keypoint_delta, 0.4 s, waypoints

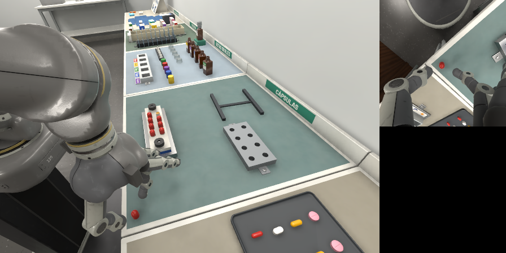R -143 357 182, 1 100 0, 50 0 87, 44, tips 0 -35 176, 30 124 157, 0 33 178, -30 125 157. Base. Camera 407, -4 65 76, 100 6 0

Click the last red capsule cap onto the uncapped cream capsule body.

R499520499516501527485501473t500517500i500500500m500483500r500500500 B500500500
